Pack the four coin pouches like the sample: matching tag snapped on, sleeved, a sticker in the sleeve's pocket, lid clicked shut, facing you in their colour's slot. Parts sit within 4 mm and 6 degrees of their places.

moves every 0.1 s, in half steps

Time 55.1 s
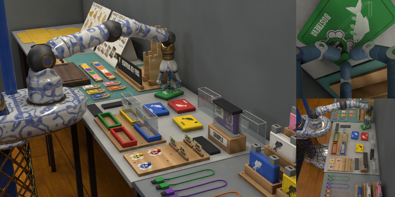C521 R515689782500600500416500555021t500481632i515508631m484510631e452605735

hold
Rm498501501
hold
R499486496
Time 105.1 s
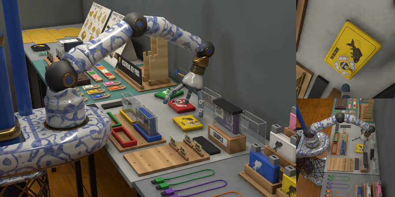C521 R529677688465593488588537529142t500412643i576544643m424544643e482587667

B501479500
B500490500
hold
hold
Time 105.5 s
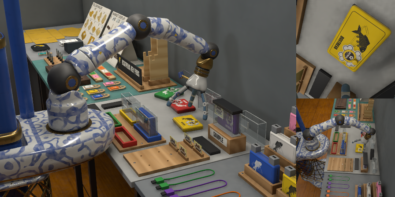C521 R531677682465593488588537529142t500412643i576544643m424544643e484587662

hold
hold
R500512498
R502524498
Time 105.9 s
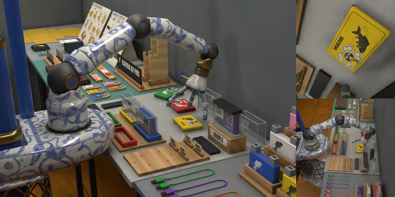C521 R531678683465593488588537529142t500412643i576544643m424544643e484587662

R503528496
R502528498
R500524498
R500520498
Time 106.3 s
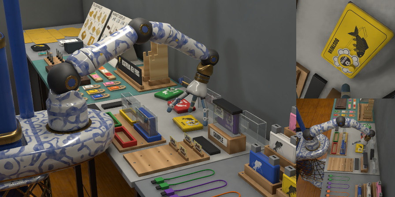C521 R531684682465593488588537529142t500412643i576544643m424544643e486591663

R500516500
R500510500
R500506500
hold
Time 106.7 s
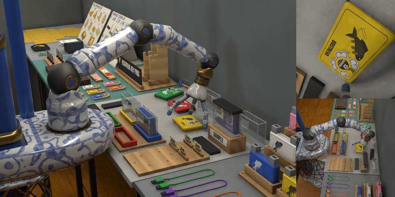C521 R531687682465593488588537529142t500412643i576544643m424544643e486592663

hold
hold
Rt500507503i494496503m505497503
R500502500t500513503i489493503m510494503
Ri489494503m510494503
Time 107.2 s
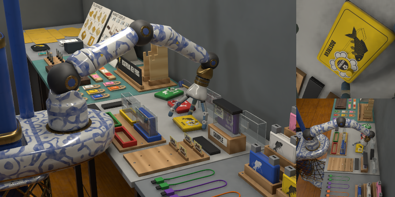C521 R531688682465593488588537529142t500422646i569539646m430540646e486593663

R500502498t500506501i492495501m508495501
R500502498i499500501m501500501
R500504500
R500504500t500504500
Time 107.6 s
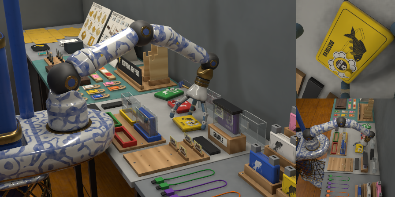C521 R532688682465593488588537529139t500425647i568538646m431539646e486593663

R500504500t500509500
Rt500510500i499500500
R500502500t500498501i495498502m505498502
R500504500
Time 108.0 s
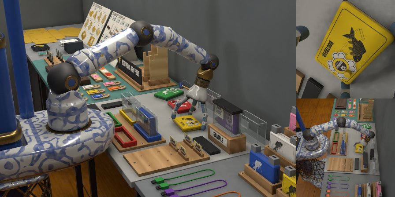C521 R532689682465593488588537529135t500431647i568538647m431539647e486593663

R498502500
R496492499i496499501
R496482499500500502500
R492472497
